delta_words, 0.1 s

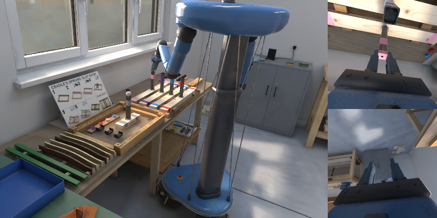R 722 509 2039, 24 81 53, -91 0 41, 44. L -44 568 2039, -26 96 15, -48 1 -88, 25. Base. Camera 790, 3 41 91, 100 -7 0

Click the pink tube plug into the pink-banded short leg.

R near 1 L right 1 up 2 near 1 tipaway 0 open 13 B500500500
